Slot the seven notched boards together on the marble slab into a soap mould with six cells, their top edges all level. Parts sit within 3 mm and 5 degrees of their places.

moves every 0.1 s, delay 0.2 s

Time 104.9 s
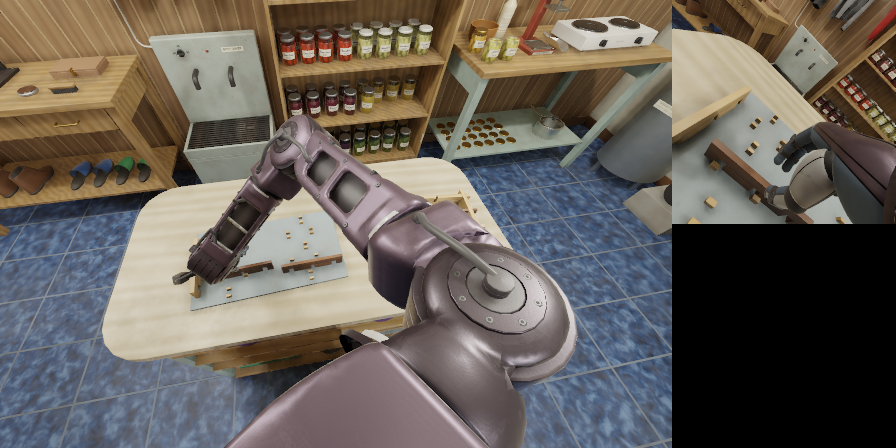C555 R436651326500600500477500597023t512521605i520557606m506557606r492534555l482532550e489566329 E456555

hold
R501499499
R501500499
R501500499
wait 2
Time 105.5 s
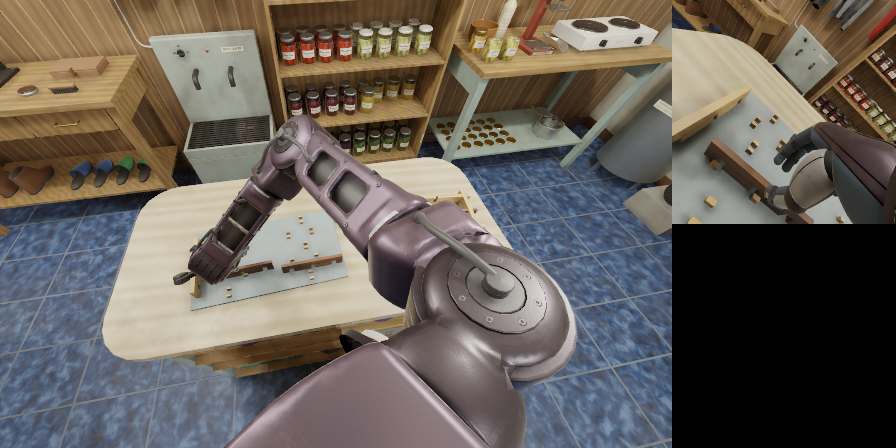C555 R436651326500600500477500597023t512521605i520557606m506557606r492534555l482532550e489566329 E456555

hold
R500505498
R500511498
R500514498
R500513498
R500511498
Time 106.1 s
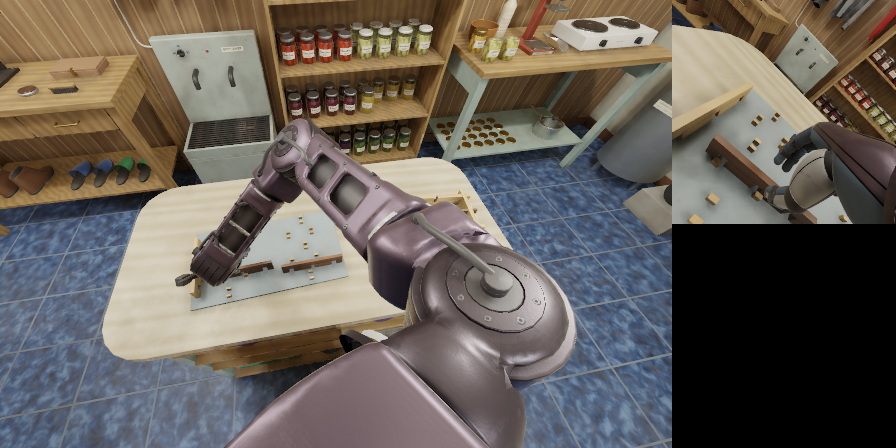C555 R436654326500600500477500597023t512521605i520557606m506557606r492534555l482532550e489569328 E456555

R500509498
hold
R500501499
hold
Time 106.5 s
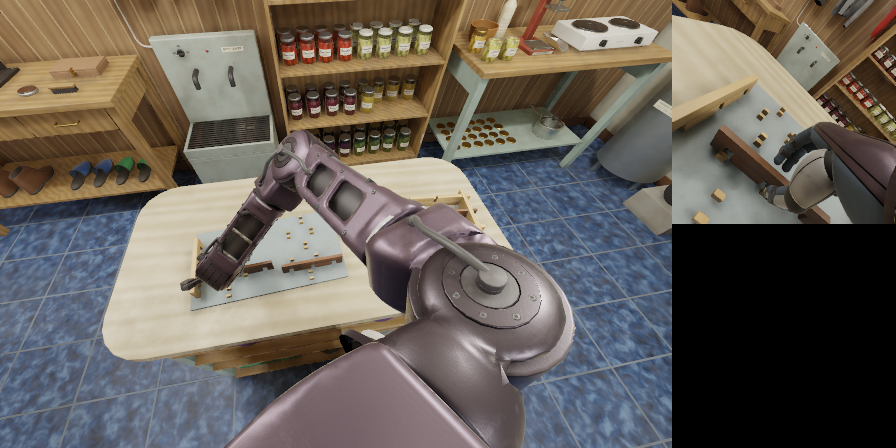C555 R436658326500600500477500597023t512521605i520557606m506557606r492534555l482532550e488572327 E456555

hold
Rt500505500i500494500m500494500
hold
Rt500505500i500494500m500494500
Rt500505500i500493500m500494500
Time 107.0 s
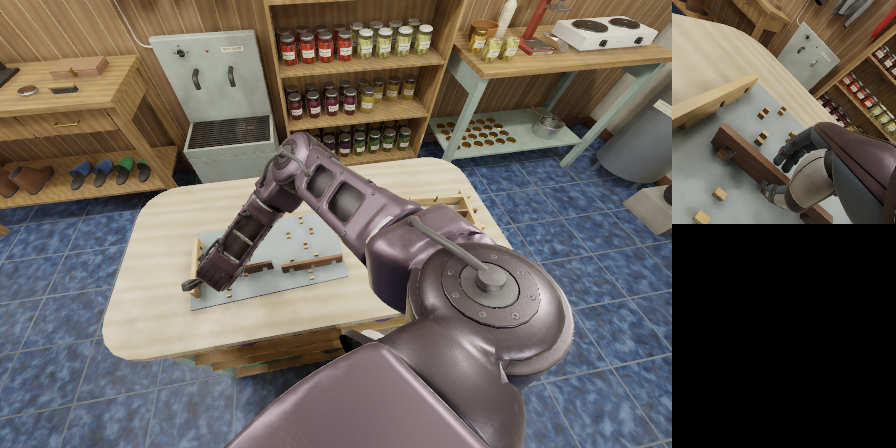C555 R436659326500600500477500597016t513524605i520553606m506553606r492534555l482532550e488572327 E456555

Rt500505500i500494500m500494500
Rt500505500i500493500m500494500
Rt500503500i500494499m500494499
Rt501507498i499495498m499497498r500500499
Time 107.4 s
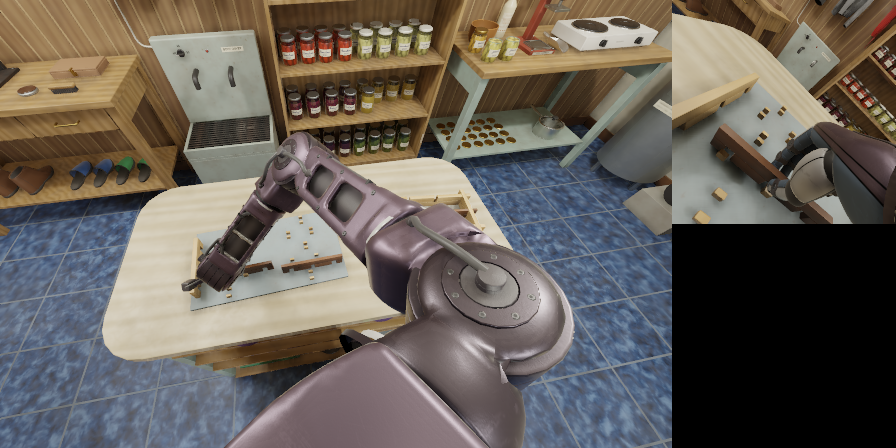C555 R436658326500600500477500597006t513529605i521547606m506547606r492534555l482532550e488572327 E456555

Rt501514494i498493496m499495496r500500497l501501498
Rt502520492i497492496m499493496
Rm499493496
Ri497490496m499492496r500500498l500500498
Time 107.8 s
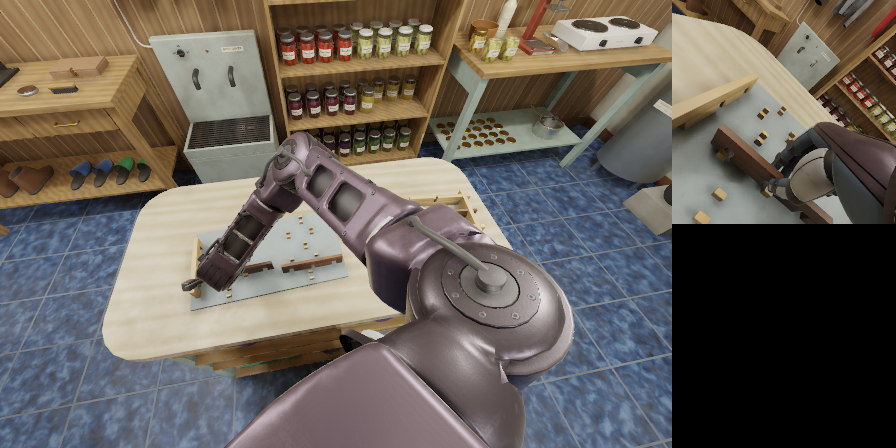C555 R436659326500600500477500597003t513530604i521546606m506546605r492534553l482533548e488572327 E456555

Rm499491496r500500498
Rr500500498l500500498
hold
Rr500500498l501499499
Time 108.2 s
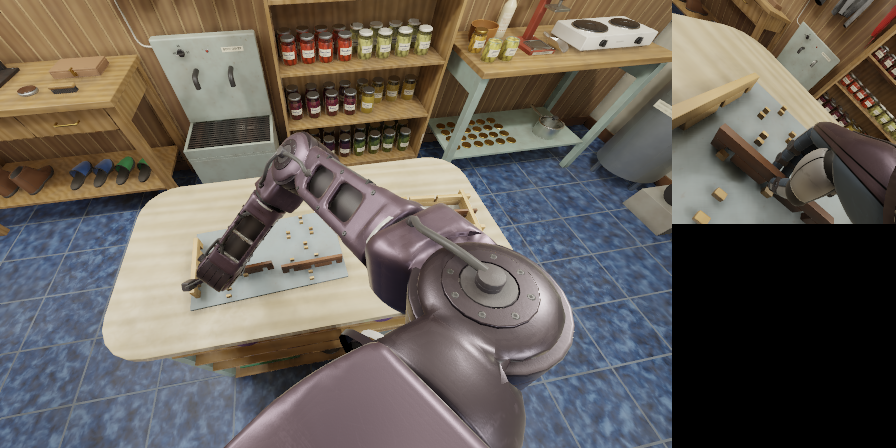C555 R436659326500600500477500597003t512530604i520546606m505546605r492534551l482533546e488572327 E456555

hold
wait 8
R500488498e499490503
R500475499e502480507
R502461500e505471510
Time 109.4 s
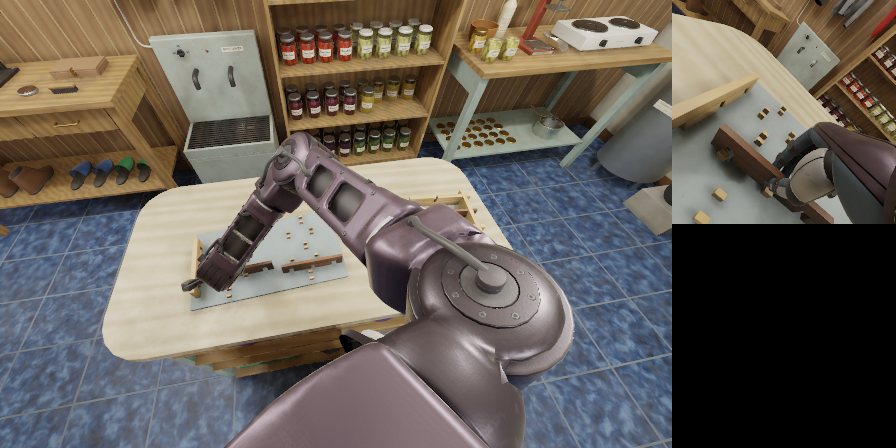C555 R436658326500600500477500597003t512530604i520546606m505546605r492534549l483532545e488571327 E456555

R507454502500501500500e510466512
R523462509500507500500e516465513
R540476517500513500500e525473514
R550488523500517500500e535486515
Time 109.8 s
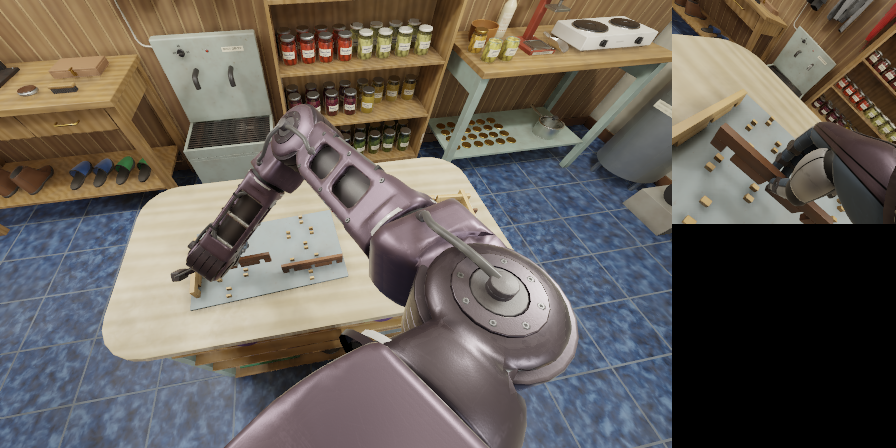C555 R438642327500600500478500598003t512530604i520546605m505546605r492534549l483532545e492557332 E456555

R552496524500518499500e539493514
R553499523500520499500e541497512
R553500521500520499500e538495509
R550500519500520500500e536493507
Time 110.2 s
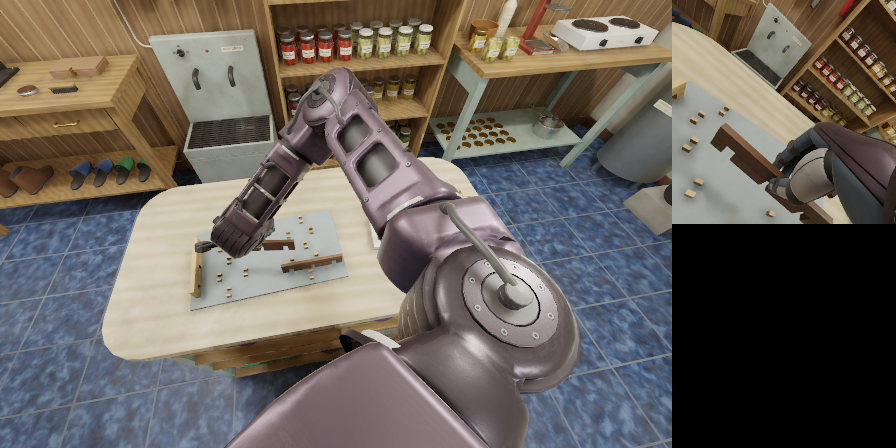C555 R459638336500600500502500600003t512530604i520546605m505546605r492534549l483532545e508553338 E456555

R550499519500520500500e534493505
R549500517500520499500e534495503
R548499517500520499500
R547500515500520499500
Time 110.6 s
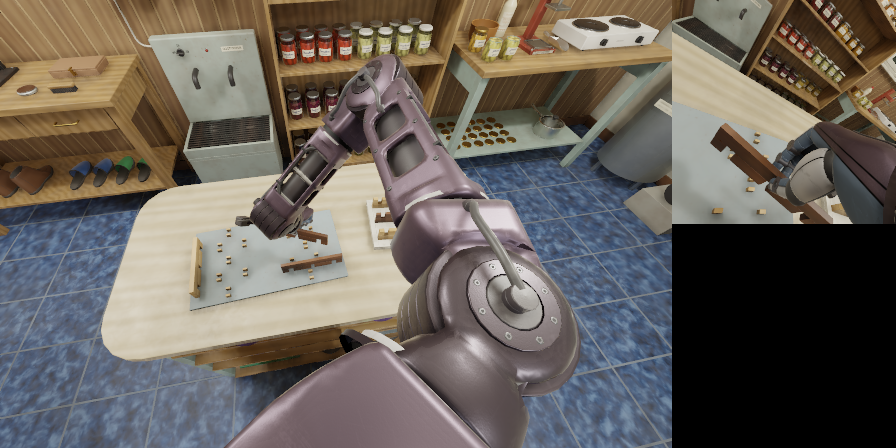C555 R480638345500600500531500595003t512530604i520546605m505546605r492534549l483532545e523550340 E456555

R547500515501520499500
R547499514501520499500
R547499513500520500500
R547499512500520500500
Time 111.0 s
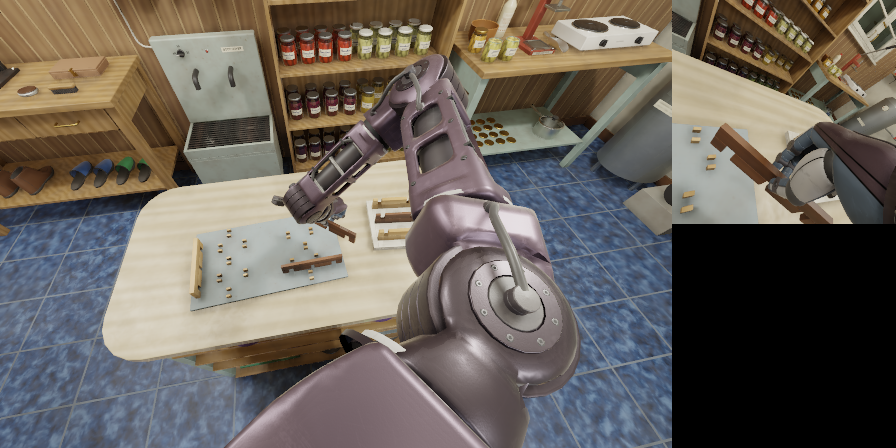C555 R500638352500600500557500582003t512530604i520546605m505546605r492534549l483532545e538551339 E456555

R548499512500520500500
R549499512500520499500
R550499512500520499500
R551500512501520499500e531499487
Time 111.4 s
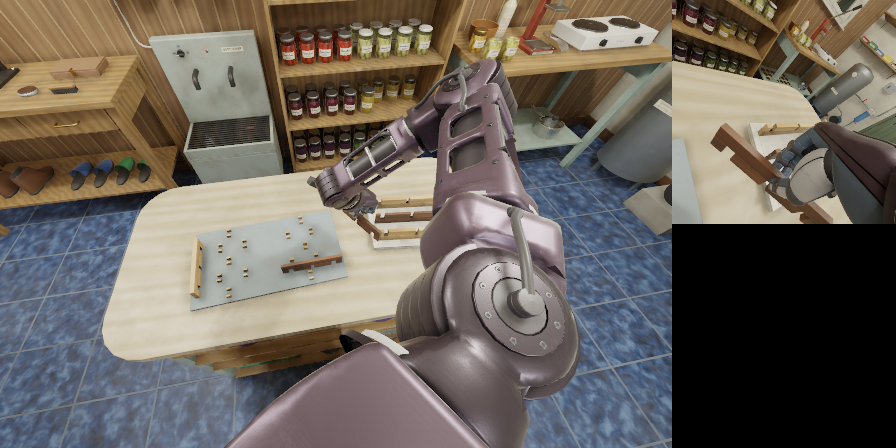C555 R520638357500600499578501563003t512530604i520546605m505546605r492534549l483532545e554551334 E456555

R552500512501519500500e530500486
R553499512500519500500
R555499511500519499500
R556499511501519499500
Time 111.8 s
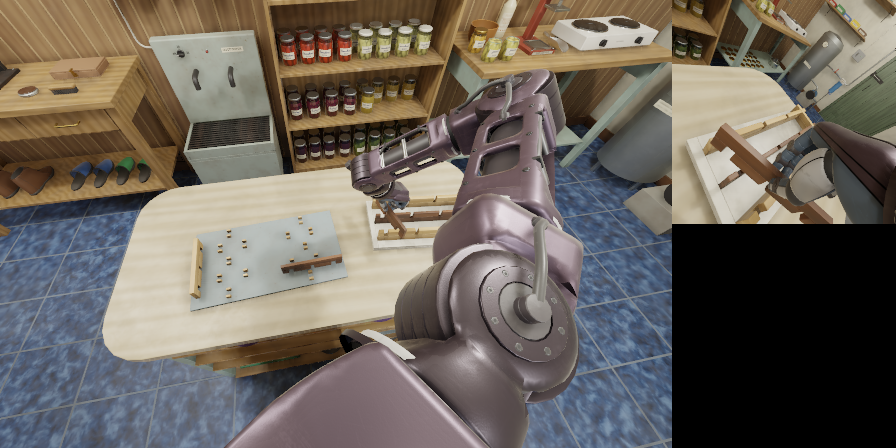C555 R542639362499600500592501538003t512530604i520546605m505546605r492534549l483532545e567552328 E456555

R556500512501518499500
R553502511500514500500
R548504510500509500500
R537508508501505499500
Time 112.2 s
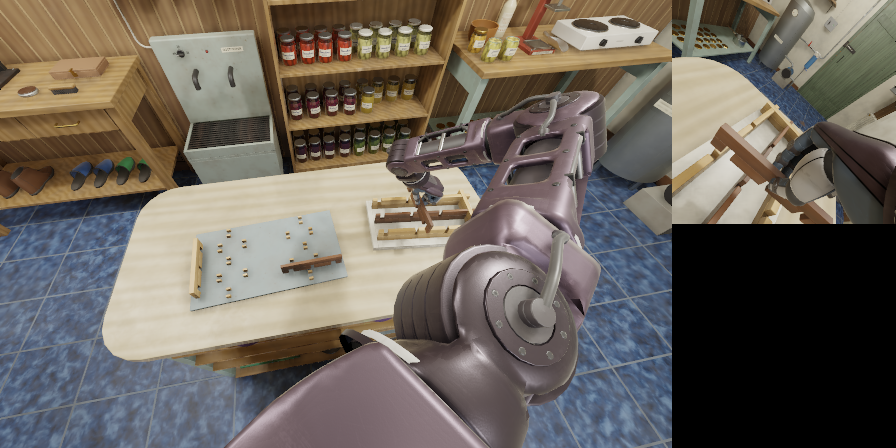C555 R565639368500600500599500512003t512530604i520546605m505546605r492534549l483532545e575554321 E456555

R523510505
R510508502e496502503
R503505500e497502501
Re498502501
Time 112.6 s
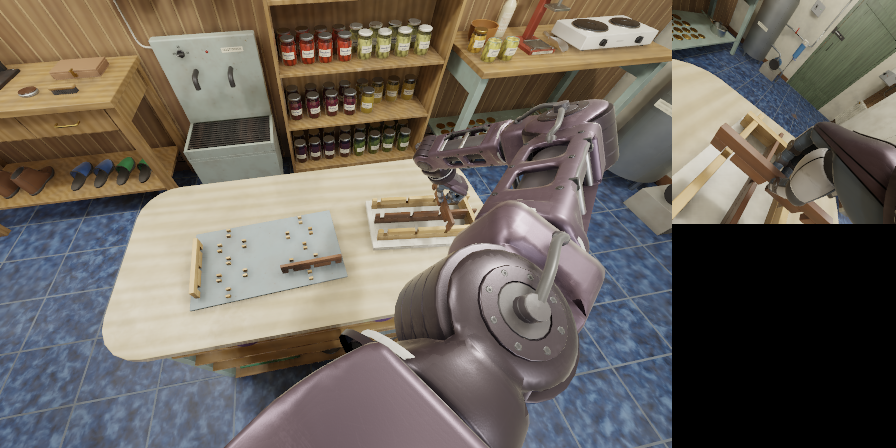C555 R579642371500600500600500506003t512530604i520546605m505546605r492534549l483532545e575555321 E456555

hold
hold
hold
hold
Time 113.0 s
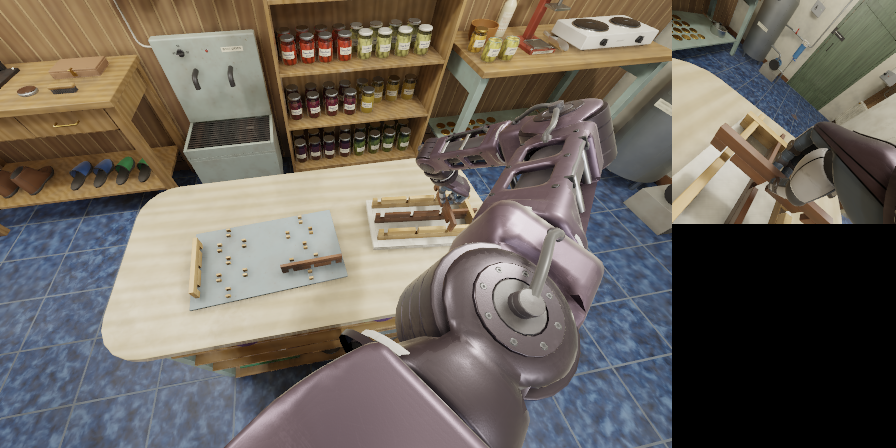C555 R579643371500600500600500506003t512530604i520546605m505546605r492534549l483532545e575555321 E456555

hold
R498499500
R497499500
R498499499
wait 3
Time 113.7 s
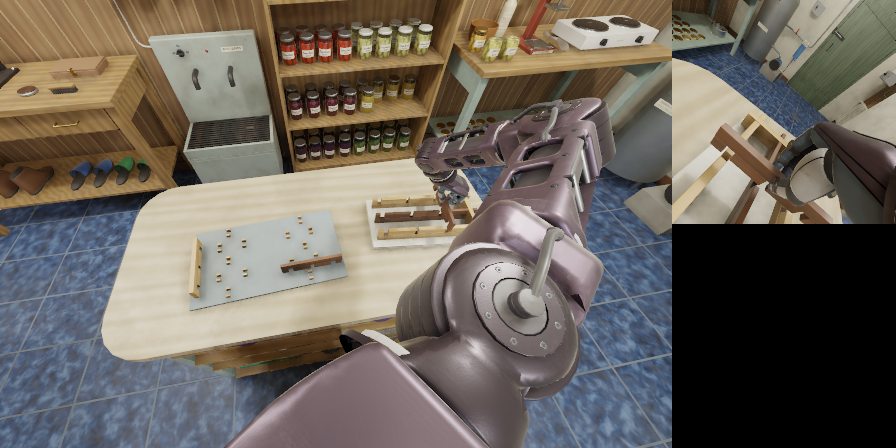C555 R579643371500600500600500506003t512530604i520546605m505546605r492534549l483532545e575555321 E456555

R501501500499500500500
R503503500499499500500
R504505500
R504506500500499499500
R503507499
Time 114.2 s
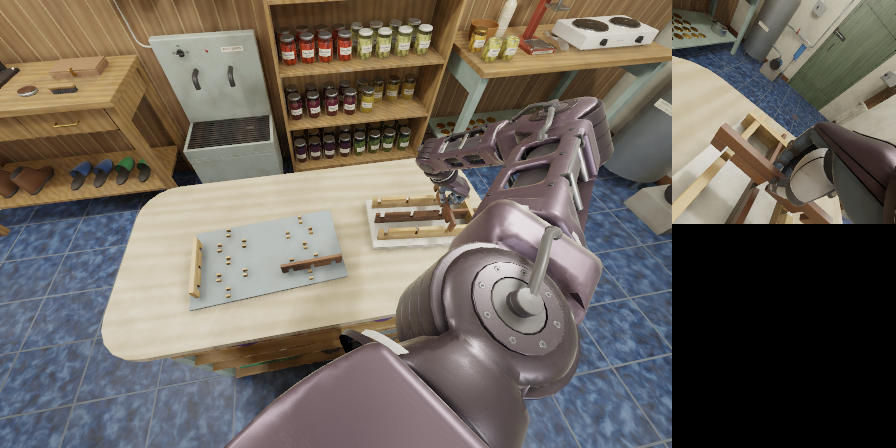C555 R580644371500600499600500507003t512530604i520546605m505546605r492534549l483532545e574555322 E456555

R500506499
R499506499
R498507499e494505503
R498507499e495506503
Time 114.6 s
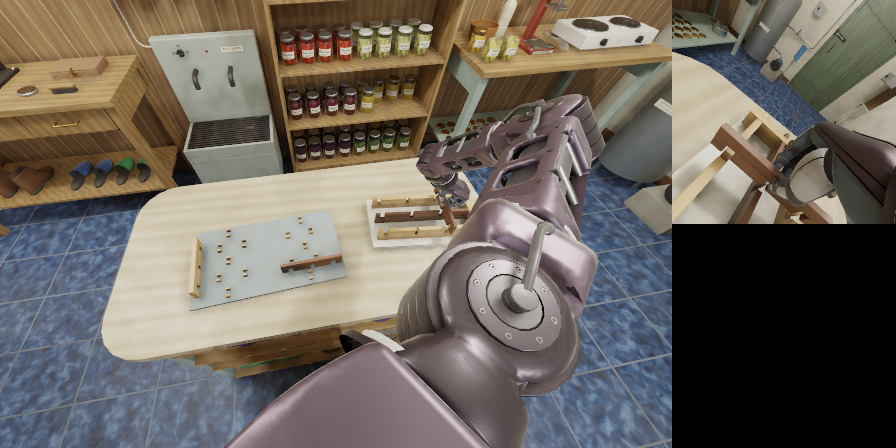C555 R581647371501600499600499507003t512530604i520546605m505546605r492534549l483532545e572556324 E456555

R498505499
R498502499
hold
hold
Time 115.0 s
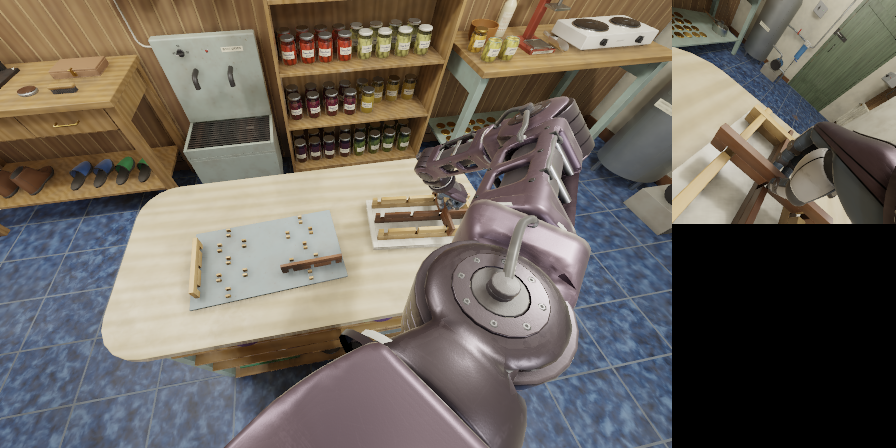C555 R580650371501600499600499507003t512530604i520546605m505546605r492534549l483532545e571557324 E456555

hold
R499501499
R498503499
R498504499
R498503499
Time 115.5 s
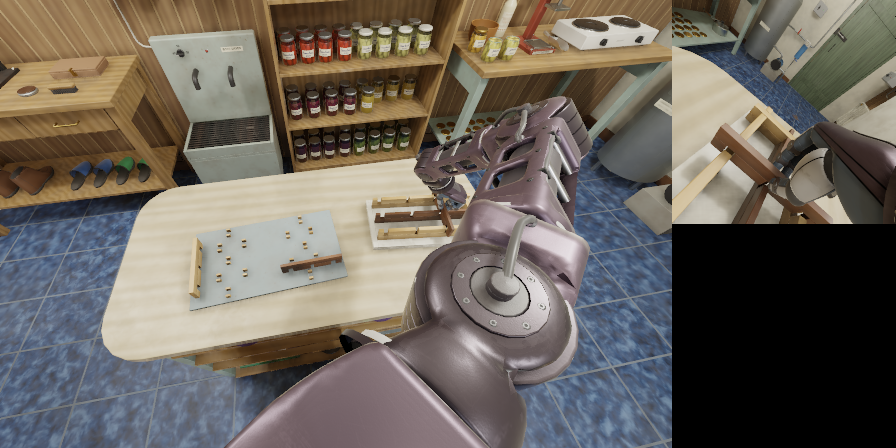C555 R580651371501600499600499507003t512530604i520546605m505546605r492534549l483532545e570557325 E456555

R498502499e498504501
R499502499e500505499
R500502499
R500502499
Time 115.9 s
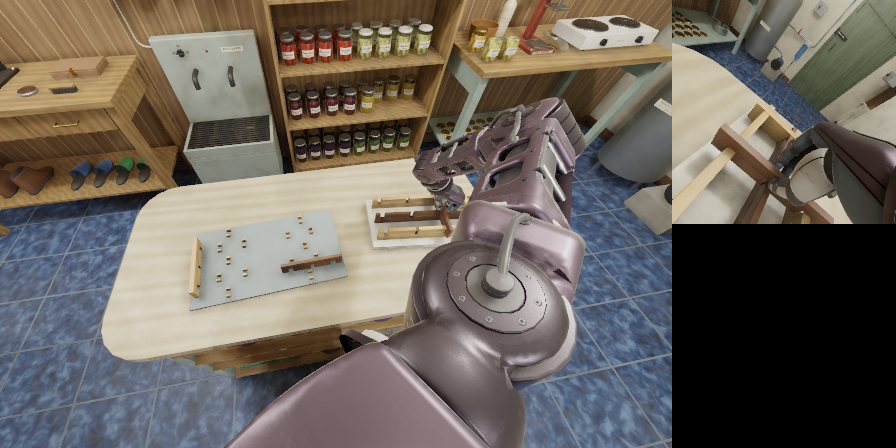C555 R580652371501600499600499507003t512530604i520546606m505546605r492534549l483532545e570558325 E456555

R500502499
R500501498
hold
hold
